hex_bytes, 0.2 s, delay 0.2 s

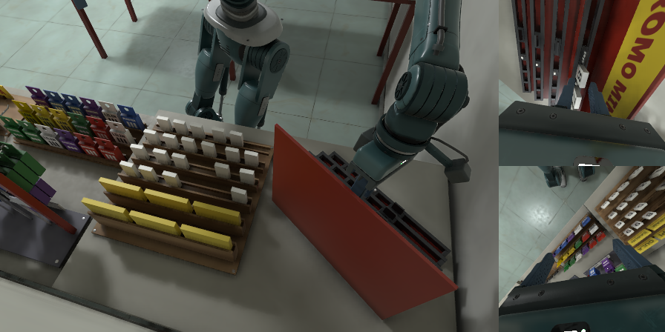R -390 320 654, 0 100 0, 65 0 -76, 110. L 169 477 250, -18 97 -14, -77 -23 -59, 27. Base. Camera 695, -4 84 55, 100 4 0

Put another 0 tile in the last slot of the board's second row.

8008008008008008000005BF77B7F685080F75EB10800800800
